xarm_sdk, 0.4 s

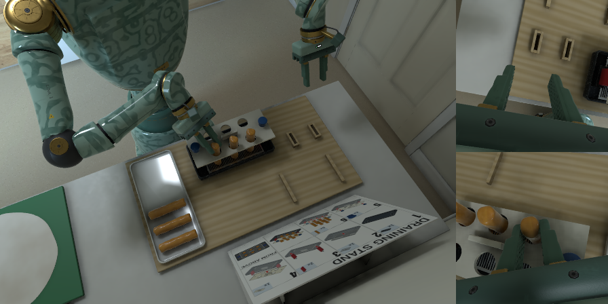R 500 -72 128, 70 7 -71, 9 -100 0, 21. L 562 277 181, 42 -15 -89, -33 -94 0, 44. Base. Camera 843 -305 912, -34 28 -89, 68 73 -3
right.set_servo_cartesian([500.3, -72.4, 127.7, -179.9, -44.6, 5.2])
right.set_gripper_position(160)
left.set_servo_cartesian([562.5, 277.4, 180.8, 179.7, -26.7, -19.3])
left.set_gripper_position(343)
base.move(0.0, 0.0, 0.0)

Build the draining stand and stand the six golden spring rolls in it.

right.set_servo_cartesian([500.8, -72.3, 128.2, -179.9, -44.6, 5.2])
right.set_gripper_position(291)
left.set_servo_cartesian([562.5, 277.4, 180.7, 179.7, -26.7, -19.3])
base.move(0.0, -0.1, 0.0)
